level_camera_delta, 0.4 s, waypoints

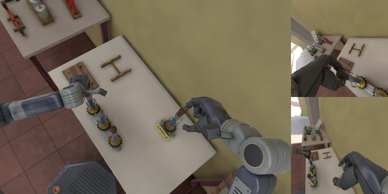R 175 555 174, -43 90 5, 12 0 99, 24, tips 15 20 124, 15 74 125, 7 43 74, -10 40 66, -22 39 60. L -178 888 392, 0 100 1, 9 1 -100, 25, tips 15 -25 125, 24 -64 126, 7 -65 126, -10 -40 66, -21 -39 60. Base. Camera 1946, 9 92 38, 99 -10 0

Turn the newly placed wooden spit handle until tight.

R500500500500500500501t500500500i500499500m500500500r500500500l500500499 L500500500500513500481t504460482i497520491m498519490r500500496l501499496 B500500500
